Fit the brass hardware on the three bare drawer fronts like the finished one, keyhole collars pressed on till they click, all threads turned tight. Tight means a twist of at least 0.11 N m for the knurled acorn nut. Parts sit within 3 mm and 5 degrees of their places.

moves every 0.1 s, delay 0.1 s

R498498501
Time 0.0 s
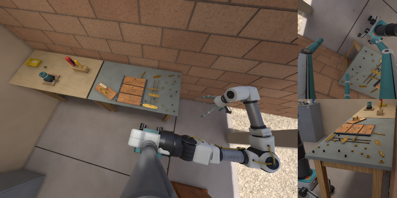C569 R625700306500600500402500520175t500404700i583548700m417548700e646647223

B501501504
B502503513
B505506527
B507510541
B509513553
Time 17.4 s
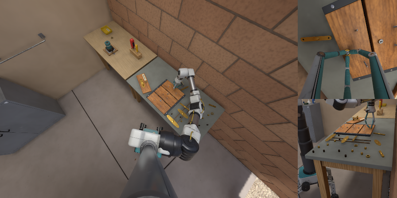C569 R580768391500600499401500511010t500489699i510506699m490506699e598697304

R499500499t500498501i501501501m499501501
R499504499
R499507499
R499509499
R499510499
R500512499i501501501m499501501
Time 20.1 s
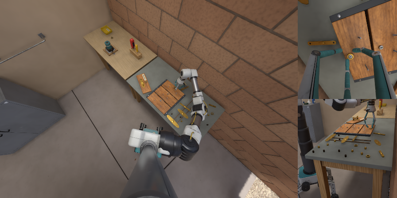C569 R589765385500600500400500506039t500474699i522513700m477513700e607697297

R561494450500491500500e545501451
R564495448500491500500
R565496447500490500500
R565497447500490500500
R566498447499490500500
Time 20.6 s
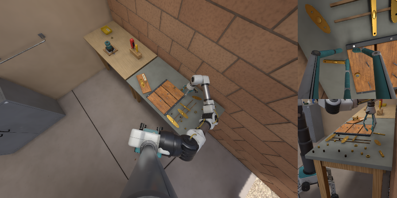C569 R612764367500600500400500494039t500474699i522513700m477513700e624696277

R566499446499491500500
R566499447500491500500
R565499446500491500500
R565500447500490499500
R565500447500490499500
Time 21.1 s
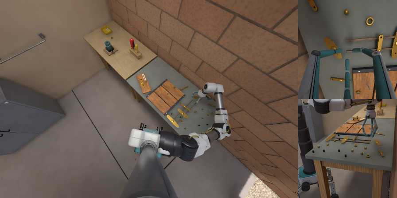C569 R637764347500600500402500482039t500474699i522513700m477513700e635690257

R565501447500490499500
R565502447500491500500
R565503446500491500500
R565504447500491500500
R559504452500491500500
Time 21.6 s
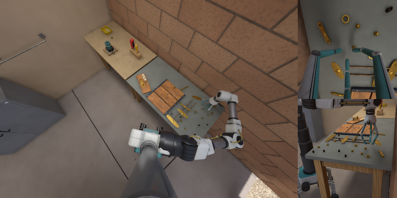C569 R663766328500600500405500470039t500474699i522513700m477513700e642680241

R552504458500492500500
R541505466500494499500
R531505474500496499500
R520505482500497499500
R512504489
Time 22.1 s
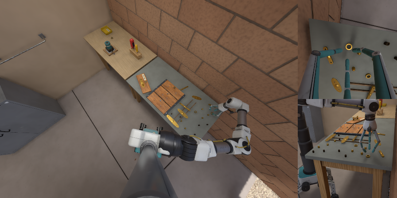C569 R679768315500600500407500462039t500474699i522513700m477513700e643675235

hold
hold
hold
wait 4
R497502497
R496507495
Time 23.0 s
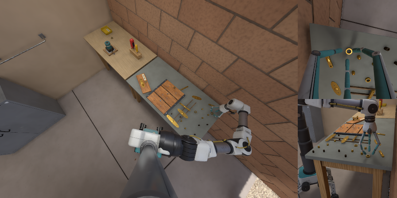C569 R680769314500600500408500461039t500474699i522513700m477513700e643675234

R496512495
R496514495
R497513497
R497511498
R498507499
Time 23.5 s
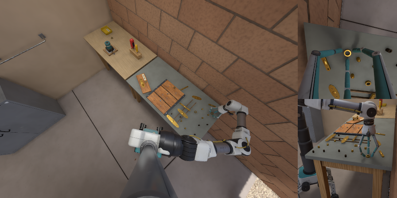C569 R679774313500600500408500461039t500474699i522513700m477513700e643677234

R498504499
hold
Ri501500500
hold
R499500499
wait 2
Rt500504500i496497500m504498500
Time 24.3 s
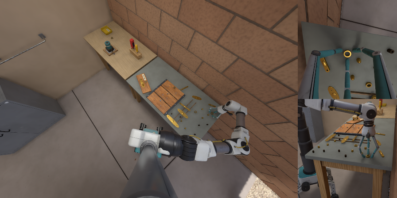C569 R680775313500600500408500461039t500474699i523513699m477513699e643678235

hold
Rt500504500m504498500
Rt500504500i496498500m504498500
Rt500504500i496498500m504498500
Rt500504500i496498500m504498500
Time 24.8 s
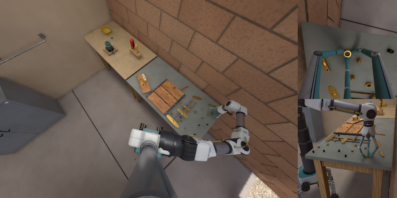C569 R680776313500600500408500461027t500481699i518510699m482510699e643678235

Rt500504500i496498500m504498500
Rt500499500i500500501m504498500
Rt500503499i495497499m504497499
Rt500505499i494496498m505496498
Rt500506499i493496498m505497498
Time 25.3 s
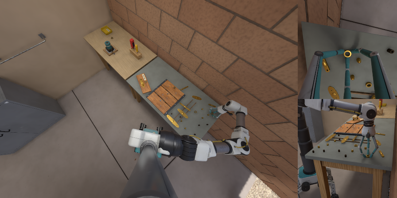C569 R680775313500600500408500461025t500482699i517510700m484509700e643678235

hold
hold
R497492499500499500500m506496498
R494485501
R481480507500498500500e501497499
R465479515500497500500e500501501
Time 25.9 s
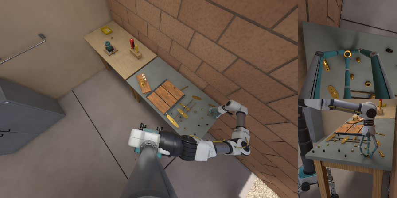C569 R678773313500600500408500461023t500483699i516510699m484509699e643676234

R446482525500495500500
R432485532500494500500
R422487537500494500500
R418489538500493500500
R416490538500493500500
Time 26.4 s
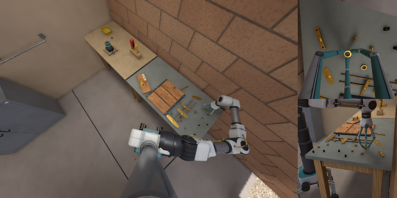C569 R654768325500600499411500454023t500483699i516510699m484509699e642679237

R416491539500493501500
R416492539500493501500
R416493539500493501500
R416494539500493501500
R416495539500493500500
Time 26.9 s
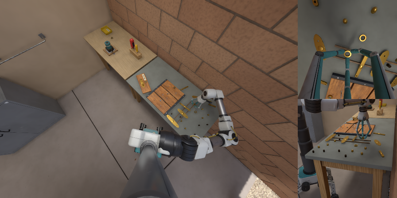C569 R623765339500600499416499446023t500483699i516510699m484509699e636690251

R416495539500493500500
R416496539501493500500
R416496539501493500500
R415497539501493500500
R416498539500493500500
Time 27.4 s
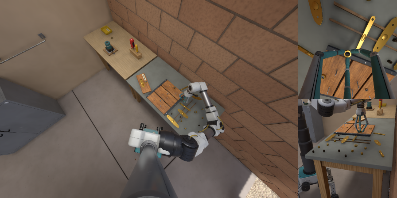C569 R592765354500600499421499439023t500483699i516510699m484509699e625699272

R417499539500493500500e452517555
R424500535500494500500
R432501530501494500500
R446502523
R459502518501496500500
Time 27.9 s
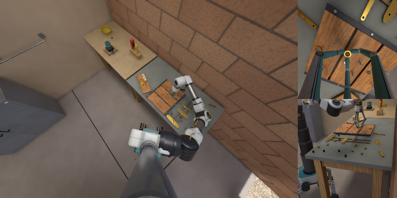C569 R565765367500600499426499432023t500483699i516510699m484509699e608704290

R472503512
R482503508
hold
hold
hold
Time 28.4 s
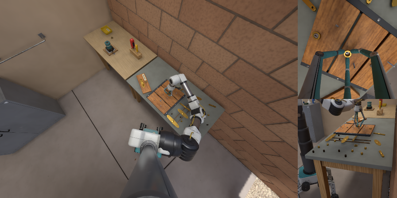C569 R558767370500600500428500431023t500483699i516510699m484509699e603705294

hold
hold
hold
R499499499
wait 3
R499500500500500499500
R499502500
R499504500
R499505500
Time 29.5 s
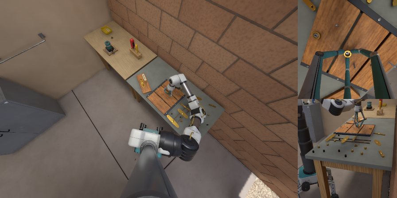C569 R558767370500600500428500431023t500483699i516510699m484509699e603705294

R499506499
R499507499
R498506499
R498505500
hold
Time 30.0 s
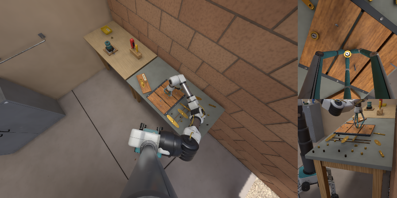C569 R558770370500600500428500431023t500483700i516509699m484509699e603706294

R499502499
R499500499
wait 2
Rt500503499i497498499m503498499
Rt500501500i499500500m501500500
Rt500499500i501500500m499500500
Rt500498500i501501500m499501500
Rt500498500i502501500m498501500
Rt500498500i502501500m498501500
Ri502501500
Ri502501500
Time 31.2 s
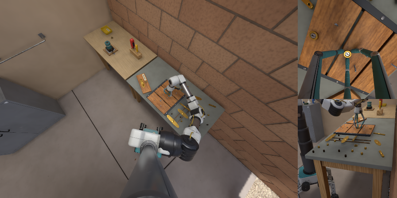C569 R558771370500600500428500431030t500480700i519511700m481511699e603706294

R499497499
R499492499
R499489498t500505500i496497500m504498500
Ri492495500
Rt500505500i496497500m504498500
Rt500504500i495498500m504497500
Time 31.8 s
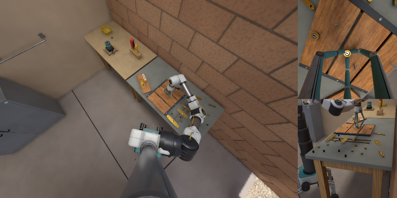C569 R558768370500600500428500431020t500485700i514508700m485509699e603705294

Ri497499500m504497500
Rt500504499i494497499m504497499
R498500499t500500499i499499500m501499500
R498503499t500499500
R498507499
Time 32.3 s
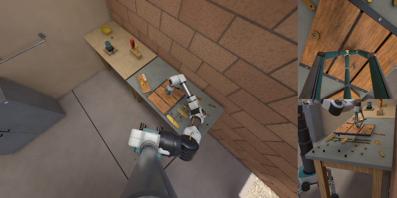C569 R558769370500600500428500431012t500488699i510506699m489506699e603705294

R499509499
R499511499
R500512500i501501501m500501501
Ri501502501
Rt500503499i498500500m502500500
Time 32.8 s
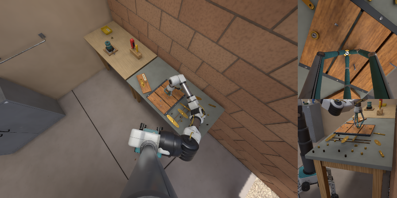C569 R558769371500600500428500431012t500487699i511505698m490506698e603706295

R500511499t500505499i495498499m504498499
hold
Rt500504499
R499511498
hold
R499509498
R499505498
R499500498t500503499m502499500
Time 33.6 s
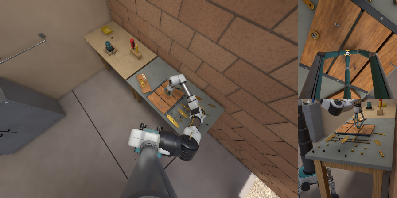C569 R558769372500600500428500431010t500488699i511506698m491506698e603706295

R499496498t500498500i501501501m497501501
R499493498t500492501i509505502m492504502
Rt500490501i511507502m490505502
Rm492505501
Rm497502500
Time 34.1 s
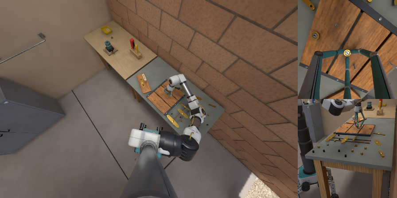C569 R558768370500600500428500431027t500479700i517510699m483510699e603705294

hold
hold
R504495495500498500500t500496500i504502500m496502500
R510491491500496500500
R522488482500492500500
R534489474500488500500t500499500
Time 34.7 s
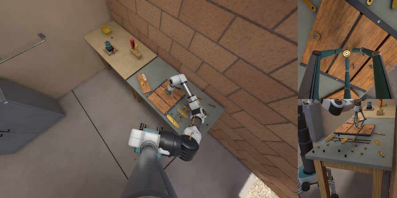C569 R560766368500600500430500428039t500474700i522513700m478513699e606704292

R548490464500484500500
R558492456500481500500e548489451
R566494451500479500500
R569496448499478500500
R570498448499477500500
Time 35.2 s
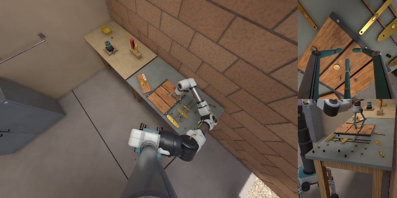C569 R582764353500600500449500414039t500474700i522513700m477513699e624699275

R570499447499477500500
R570501447500477500500
R570502447500477500500
R570503448500477500500
R569504449500477500500
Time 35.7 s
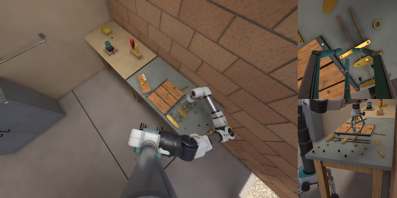C569 R608764334500600500477500403039t500474700i522513700m477513699e639687250

R563505453500479500500
R555505458500482499500
R544506466500486499500
R533507475500489499500
R522507483500492500500
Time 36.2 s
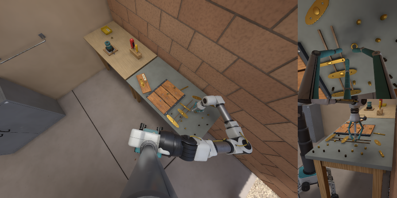C569 R629767319500600500500500400039t500474700i522513700m477513699e644672234

R513506490
R506503494500497500500
hold
hold
R499499499
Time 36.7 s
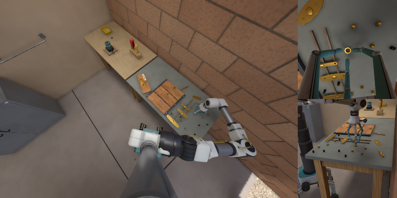C569 R633769317500600500505500400039t500474700i522513700m477513699e644670232

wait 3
R500503500
R501507500
R502512500
R501514500
R500513500
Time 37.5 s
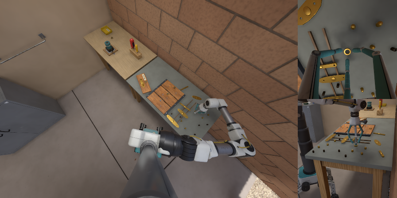C569 R633772317500600500505500400039t500474700i522513700m477513699e644672233

R499511500
R499508500
hold
hold
hold
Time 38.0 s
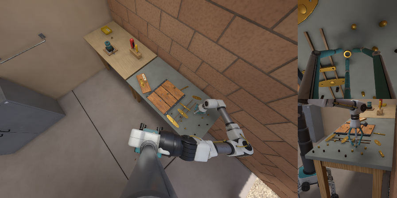C569 R634775317500600500505500400039t500474700i522513699m477513699e644674233

Rt500503500i498498500m502499500
R499500499t500505500i496497500m504498500
Rt500505500
R499500499499500500500t500505500i496498500m504498500
Rt500505500i496498500m504498500
Rt500505500i496498500m504498500
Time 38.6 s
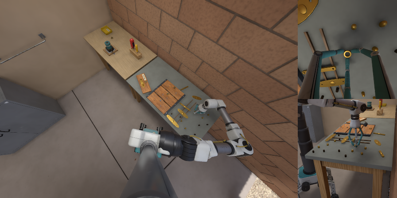C569 R634775317500600500505500400027t500481700i517510699m482510699e644674234

Rt500505500i496498500m504498500
Rt500501500i499500500m501499500
Rt500505498i494497498m506496498
Ri493496498
hold
Ri494497498m506497498
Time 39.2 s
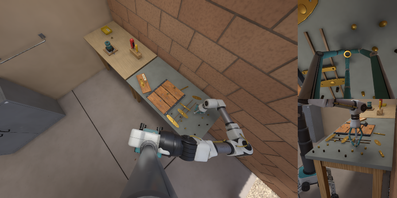C569 R634775317500600499505499400023t500483699i516509699m484509699e644674234

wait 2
R498492499
R495484500
R484475504
R469470509
R450471516
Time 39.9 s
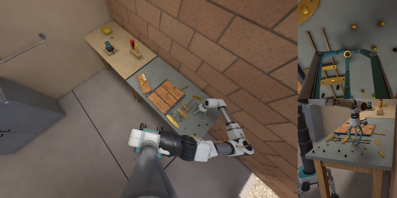C569 R632771318500600499505499400023t500483699i516509699m484510699e644673234

R433475522
R421481526
R416485527
R414489528500499500500
R413492528
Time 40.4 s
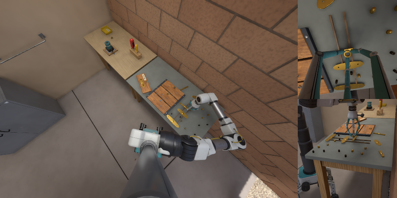C569 R606763326500600499505499400023t500483699i516509699m484510699e639685247

R413495528
R412496528
R413498528
R413499528
R413501528
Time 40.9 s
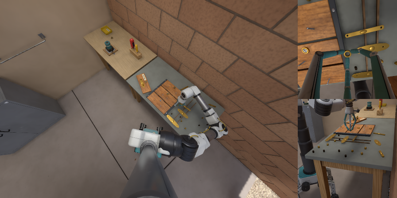C569 R574762337500600499506499400023t500483699i516509699m484510699e626699270

R414503527
R420504525e451515551
R430505521501499500500e458506545
R445505517e467502535
R458506512e474502524
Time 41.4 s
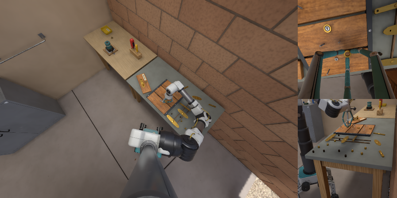C569 R544764346500600499506499400023t500483699i516509699m484510699e608705289

R472506508
R482505505
R490503502
hold
hold
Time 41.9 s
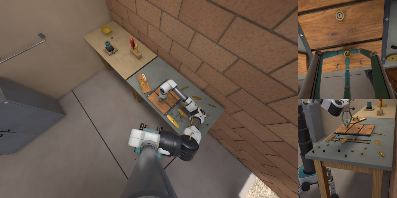C569 R535767349500600499507499400023t500483699i516509699m484510699e603707293

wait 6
R499499500
R499500500
R499502501
R499504500
R499506500
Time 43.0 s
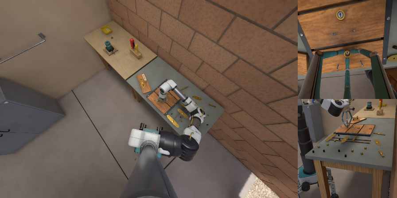C569 R535767349500600500507500400023t500483699i516509699m484510699e603707293

R499506499
R499507499
R499506499
R499505499
R499503499
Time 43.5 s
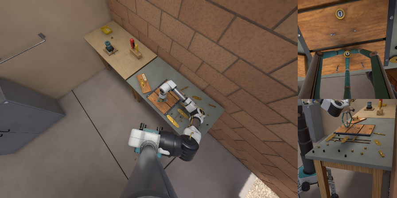C569 R535770349500600500507500400023t500483699i516509699m484510699e603708292

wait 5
R499500500
hold
hold
hold
Rt500502500i496499499m504498499
Rt500501500i499500500m501500500
R499500499t500499500i501500500m499500500
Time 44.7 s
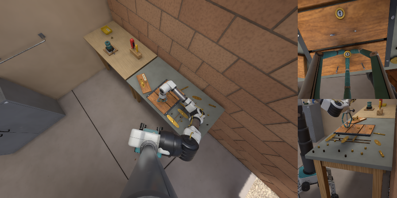C569 R535771350500600500507500400025t500482699i517510700m483510700e603708292

Rt500498500i502501500m498501500
Rt500497500i502501500m498501500
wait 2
Rm499501500
R499497499i502501500
R499492498m499501500
R499489498t500505500i496498500m504498500
Ri496498500m504497500
Rt500505500i496498500m504497500
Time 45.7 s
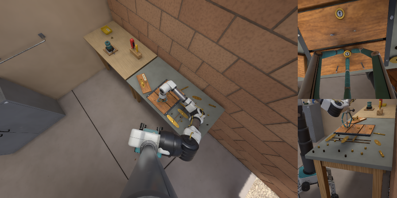C569 R535769349500600500507500400025t500482699i517510699m483510699e603707293

Rt500504500i496498500m504497500
Ri496498500m504498500
Rt500502499i497498499m503498499
Rt500505498i494496498m506497498
Rt500501500i499499500m501500500
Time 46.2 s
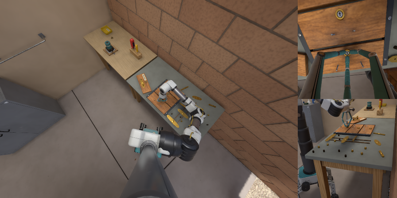C569 R535768349500600500507500400012t500488699i511507699m489506699e603707293

R499500499t500503500i496498499m504498499
R499504499t500497501i502501501m498501501
R499507499t500497501i502501501m498501501
R499509499
R499511499m497501501
